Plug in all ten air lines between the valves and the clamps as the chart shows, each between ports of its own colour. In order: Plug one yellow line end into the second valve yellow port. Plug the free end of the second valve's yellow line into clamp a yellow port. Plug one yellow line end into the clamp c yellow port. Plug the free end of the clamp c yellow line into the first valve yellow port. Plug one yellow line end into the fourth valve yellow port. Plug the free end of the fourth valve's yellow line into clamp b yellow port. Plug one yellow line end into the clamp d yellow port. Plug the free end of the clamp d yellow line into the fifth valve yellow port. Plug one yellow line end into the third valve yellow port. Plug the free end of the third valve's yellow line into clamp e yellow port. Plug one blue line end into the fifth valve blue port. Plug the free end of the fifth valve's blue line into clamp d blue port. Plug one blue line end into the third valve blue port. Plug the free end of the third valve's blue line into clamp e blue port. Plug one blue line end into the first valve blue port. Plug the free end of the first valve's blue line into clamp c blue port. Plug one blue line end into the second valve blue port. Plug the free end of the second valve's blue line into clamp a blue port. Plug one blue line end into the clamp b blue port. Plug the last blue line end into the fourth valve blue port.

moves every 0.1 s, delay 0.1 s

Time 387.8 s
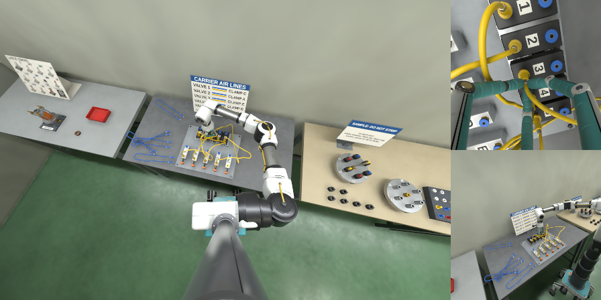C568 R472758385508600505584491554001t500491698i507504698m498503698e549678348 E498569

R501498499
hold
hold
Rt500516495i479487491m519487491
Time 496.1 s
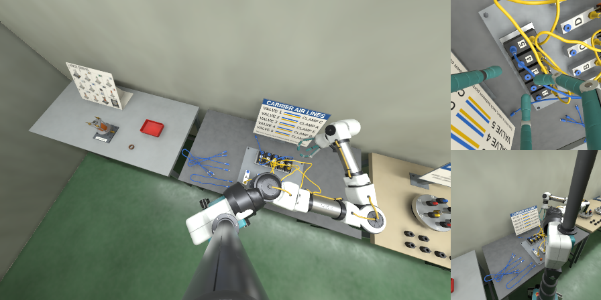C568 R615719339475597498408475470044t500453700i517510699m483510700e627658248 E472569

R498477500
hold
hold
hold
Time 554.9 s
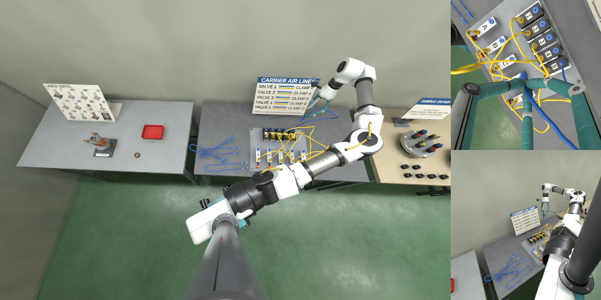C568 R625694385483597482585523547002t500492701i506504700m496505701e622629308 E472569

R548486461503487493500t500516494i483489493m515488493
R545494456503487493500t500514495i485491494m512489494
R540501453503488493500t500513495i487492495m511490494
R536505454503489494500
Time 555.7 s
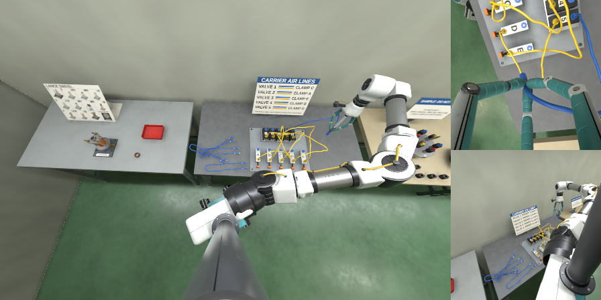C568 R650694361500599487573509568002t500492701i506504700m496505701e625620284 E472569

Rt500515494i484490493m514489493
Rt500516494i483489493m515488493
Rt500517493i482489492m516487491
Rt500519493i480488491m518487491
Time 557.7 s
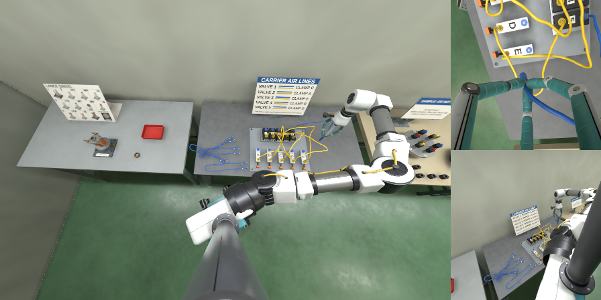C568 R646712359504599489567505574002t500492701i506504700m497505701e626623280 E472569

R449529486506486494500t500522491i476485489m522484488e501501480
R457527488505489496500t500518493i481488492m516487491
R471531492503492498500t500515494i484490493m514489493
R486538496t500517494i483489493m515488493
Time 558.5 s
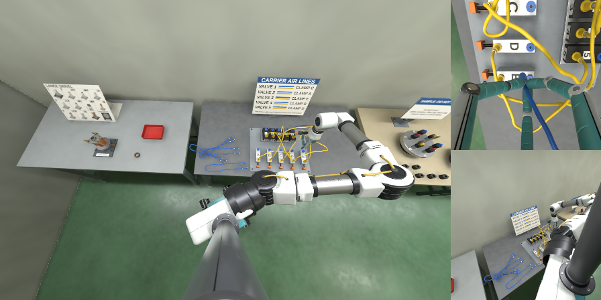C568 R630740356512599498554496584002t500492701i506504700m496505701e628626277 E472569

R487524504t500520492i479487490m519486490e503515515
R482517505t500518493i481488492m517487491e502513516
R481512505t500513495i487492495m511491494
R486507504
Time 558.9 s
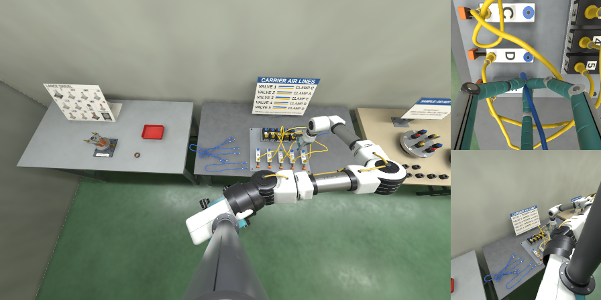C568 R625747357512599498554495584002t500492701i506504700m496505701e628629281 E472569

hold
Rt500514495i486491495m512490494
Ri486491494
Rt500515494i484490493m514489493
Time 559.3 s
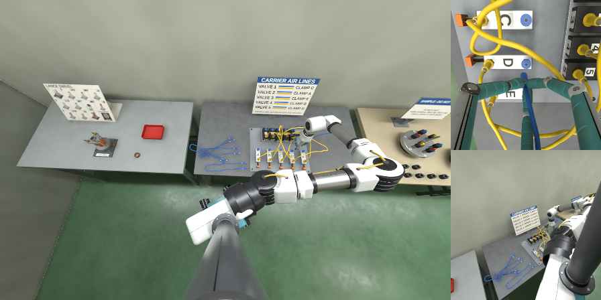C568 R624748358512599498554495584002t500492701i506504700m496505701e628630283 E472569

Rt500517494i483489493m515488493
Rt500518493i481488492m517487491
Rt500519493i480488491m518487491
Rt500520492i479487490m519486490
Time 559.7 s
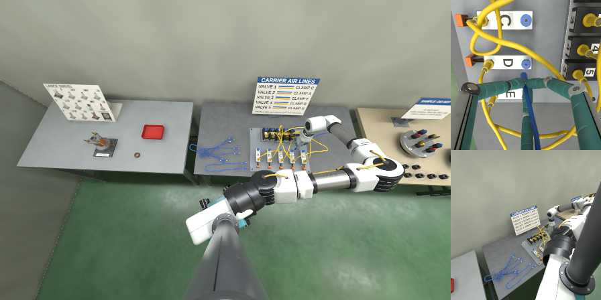C568 R624748358512599498554495584002t500492701i506504700m496505701e628630283 E472569

Rt500521491i477486489m521485489
R498500499t500522491i476485489m522484488
R497505499502500501500t500523491i475485488m523484488
R496511498505500501500t500524490i474484487m524483487
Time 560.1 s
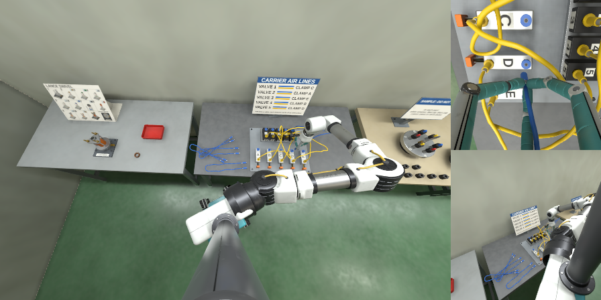C568 R624748358512599499554495584001t500492701i506504700m496505701e628630283 E472569

R497514498506500502500t500523490
R497514498506500502500t500524490
R498512499
R498510499
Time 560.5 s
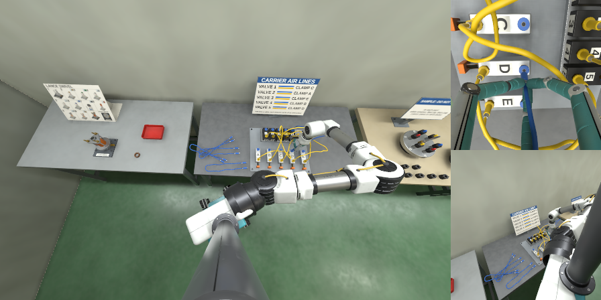C568 R623754358509599505554490584001t500492701i506504700m497505701e629631281 E472569

R499508499
R499507499
R499506499
R499506499t500520492i479487490m519486490
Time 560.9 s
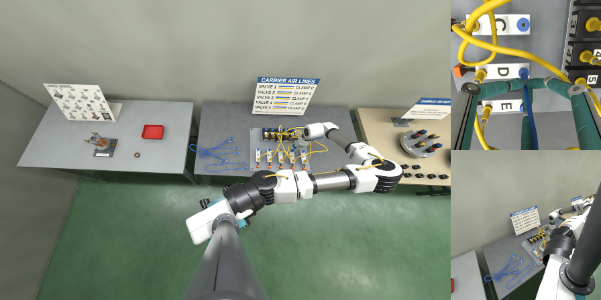C568 R623756358509599506554490584001t500492701i506504700m497505700e629631282 E472569

Rt500514495i486491494m512490494
Rt500513495i487492495m510491495
hold
hold
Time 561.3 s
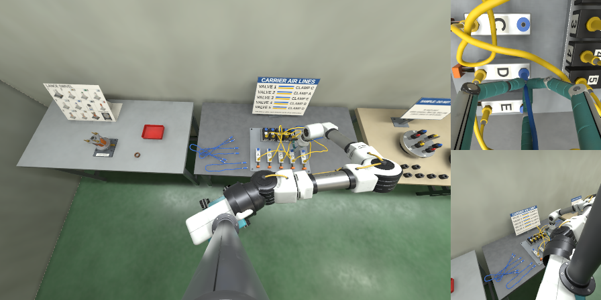C568 R623757359510599506554490584002t500492701i506504700m496506700e629632283 E472569

R498504500
R498506500t500513496
R498507500
R499507499
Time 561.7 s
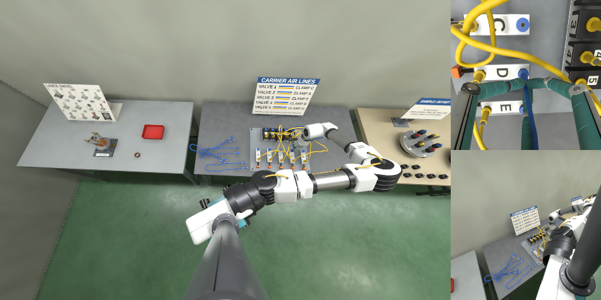C568 R623758359510599506554490584002t500492701i506505700m496506700e629632283 E472569

hold
R499506499
hold
Rm511490495
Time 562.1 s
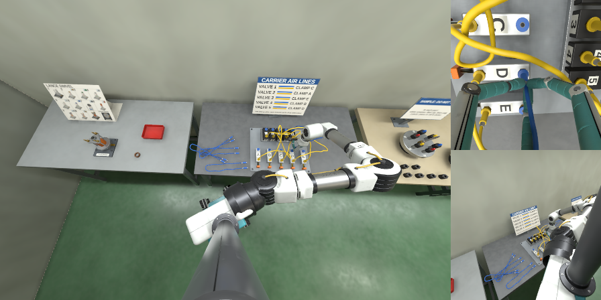C568 R624758359510599506554489584002t500492701i506505700m496506700e630632284 E472569

hold
hold
R500506499
R500506498
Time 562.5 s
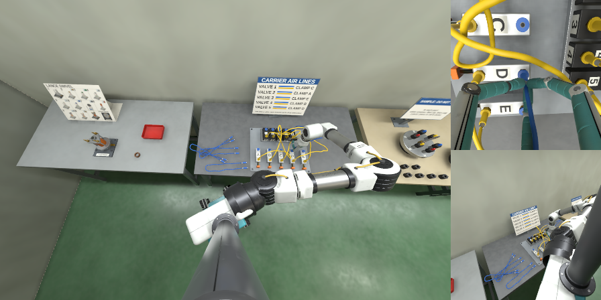C568 R624759359510599506554490584002t500492701i506505700m496506700e629632284 E472569

R500507498
R499507498
R499507498
hold
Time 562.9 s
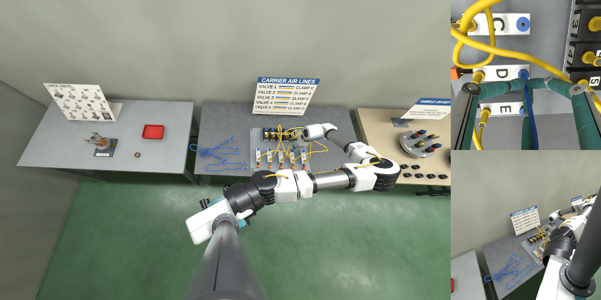C568 R624759359510599506554489584002t500492701i506505700m496506700e630632284 E472569

hold
R499503499
R499499499
R499496499e501503498
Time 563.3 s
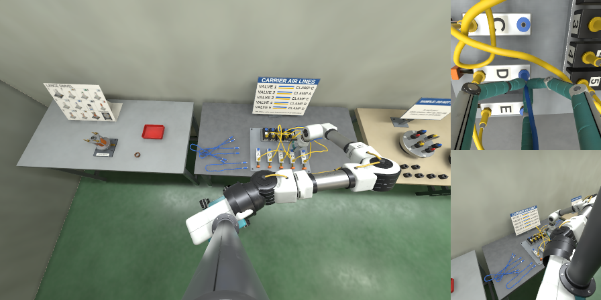C568 R624759359510599506554490584002t500492701i506505700m496506700e630632284 E472569

R499494499
hold
R498496500t500513495i486491495
Rt500514495i485491494m513489494
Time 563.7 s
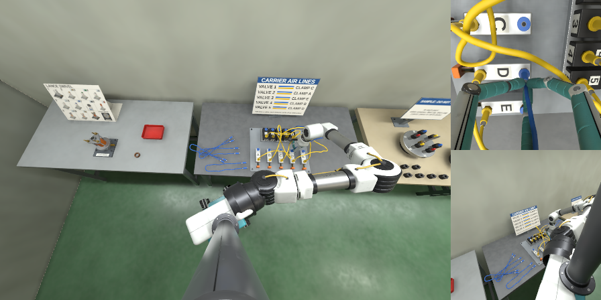C568 R623758358509599506554490584002t500492701i506504700m496506701e629632282 E472569

Rt500516494i483490493m514488493
R498497499t500517493i482489492m516488492
Rt500496499i504502499m494500499
hold
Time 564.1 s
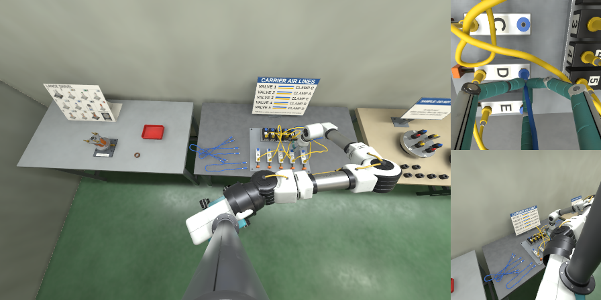C568 R623758358509599506554490584003t500491701i506503700m496506700e629632282 E472569

Rt500496499
Rt500496499i506504500m495502499
Rt500495499i506504500m495503499
Rt500494500i506504500m494503500
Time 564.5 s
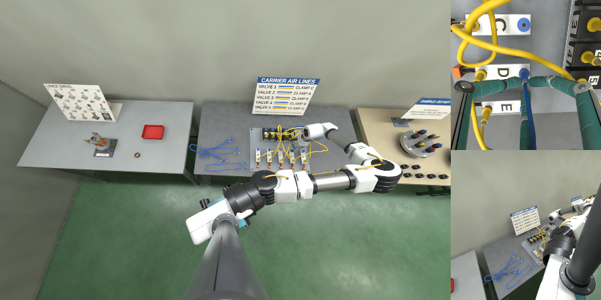C568 R623757358509599506554490584014t500486700i511506699m489506699e629632282 E472569

Rt500492501i505503501m495503501
Rt500492501
Rt500492500m498501500
Rt500493500i501501500
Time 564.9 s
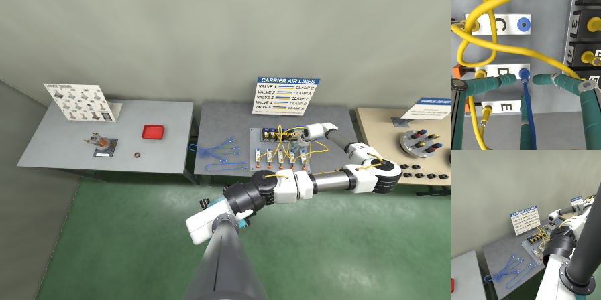C568 R623757358509599506554490584029t500475700i516509700m483510700e629632282 E472569

Rt500492500
Rt500492500
Rt500492500
Rt500492500
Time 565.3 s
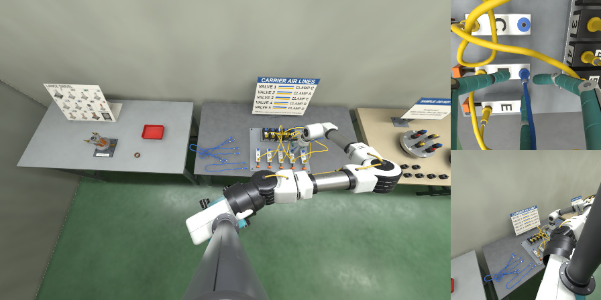C568 R623757358509599506554490584037t500464700i517509699m483510699e629632282 E472569

Rt500492500
Rt500492499
Rt500494499
hold
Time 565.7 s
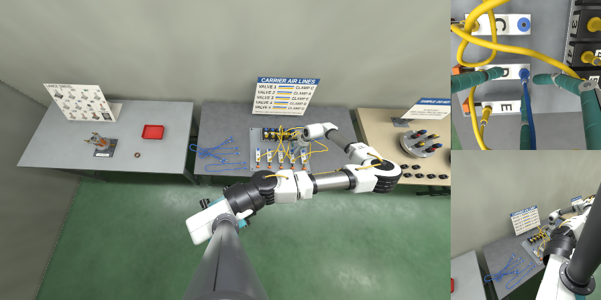C568 R623757358509599506554490584044t500454699i517509699m483510699e629632282 E472569

Rt500499500
hold
hold
R499489500
R499478500
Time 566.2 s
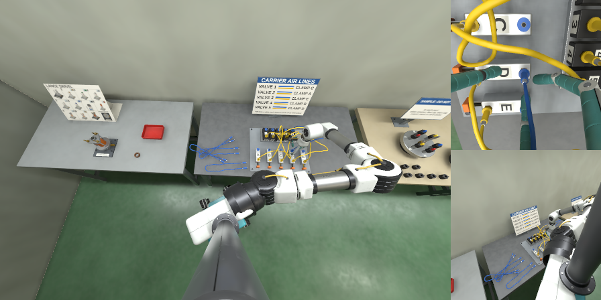C568 R623757358509599506554490584044t500453699i517509699m483510699e629632282 E472569

R499468499
R499462499
R499456499e498491484
R499451500e498491483
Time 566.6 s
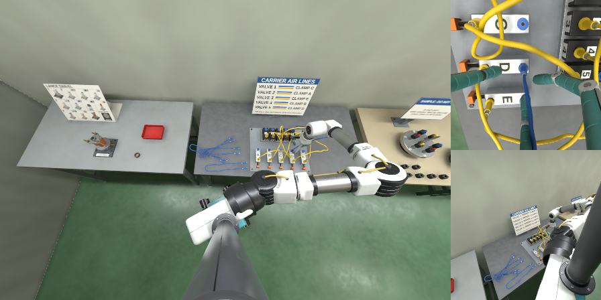C568 R623747358509599506554490584044t500453699i517509700m483510699e628628277 E472569

R498446500e497490483
R498443499e496488485
R498443499e496488486
R498446499e496489490
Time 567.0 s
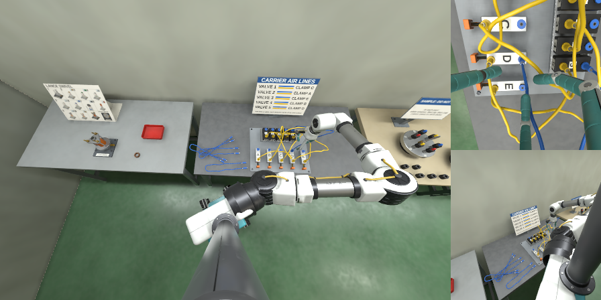C568 R623728358509599506554490584045t500453699i517510700m482510699e627623270 E472569

R499454500e497492493
R499464500
R499478500
hold
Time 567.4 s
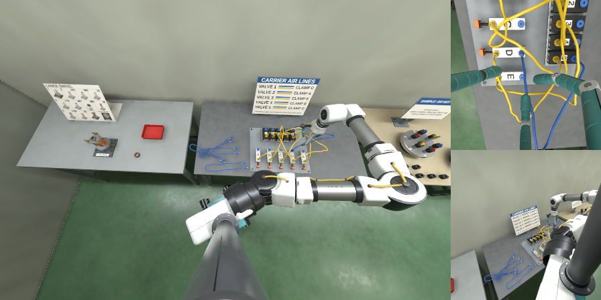C568 R623713358509599506554490584045t500453699i517510700m482510699e625619267 E472569

hold
hold
hold
hold
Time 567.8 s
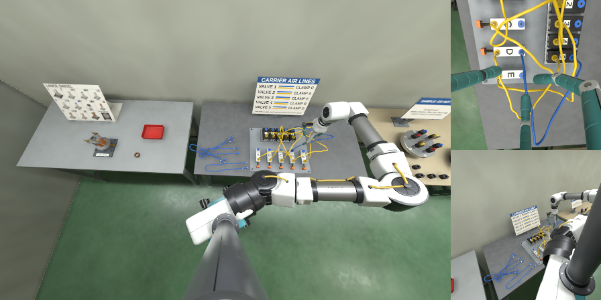C568 R623712358509599506554490584045t500453699i517510700m482510699e625619267 E472569

hold
hold
hold
B499497500
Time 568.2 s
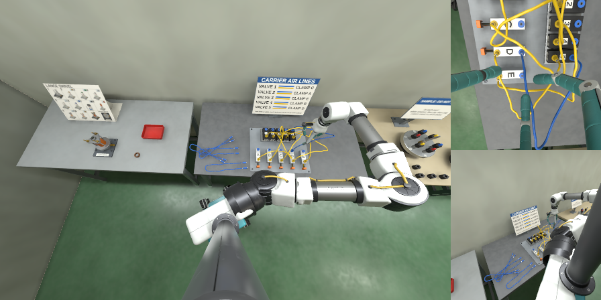C568 R623712358509599506554490584045t500453699i517510700m482510699e625619267 E472569

B496489500
B493479500
B490470500
B488462500
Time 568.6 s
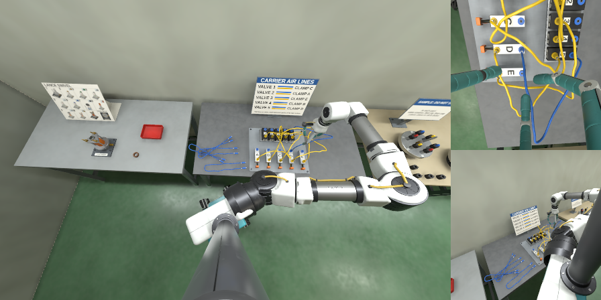C568 R625711359510599506554490584045t500453699i517510700m482510699e629620269 E472569

B486455500
B484449500
B482446500
B482443500
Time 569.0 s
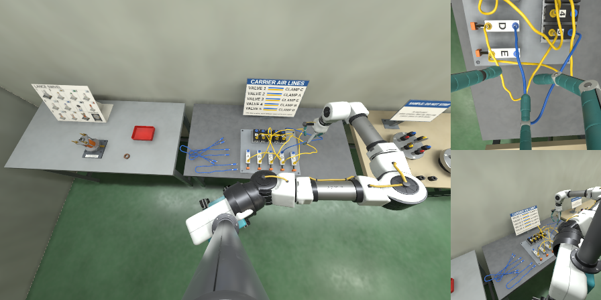C568 R625712359509599506554490584045t500453699i517510700m482510699e628620269 E472569

B481442500
B481442500
B481444500
B483446500
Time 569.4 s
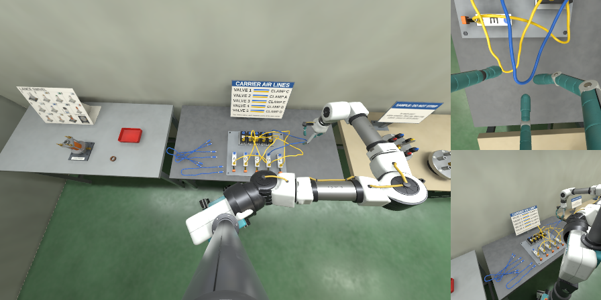C568 R624712359509599506554490584045t500453699i517510700m482510699e626620267 E472569

B484451500
B486457499
B488464499
B491471500
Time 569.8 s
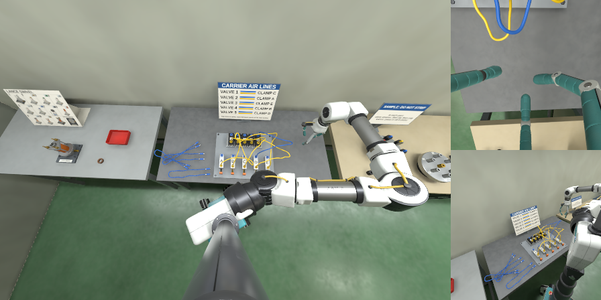C568 R622712358509599506554490584045t500453699i517510700m482510699e625619266 E472569

B494480500
B497489500
hold
hold
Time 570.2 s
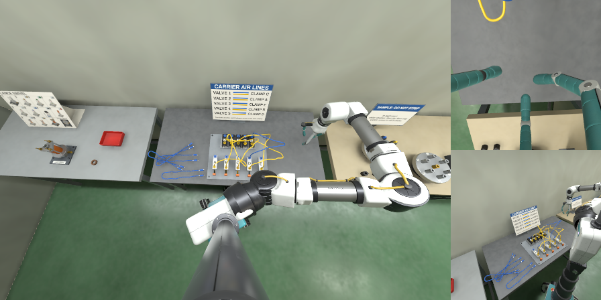C568 R620712357509599506554490584045t500453699i517510700m482510699e622619265 E472569

hold
hold
hold
hold
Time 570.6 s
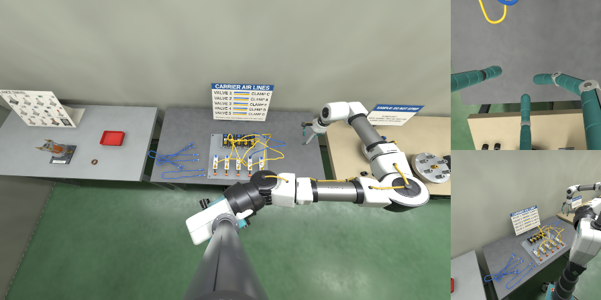C568 R622712358510599506554490584045t500453699i517510700m482510699e626619267 E472569

R500501501
R495502501500500501500
R486504503500499503500
R476509506500499506500
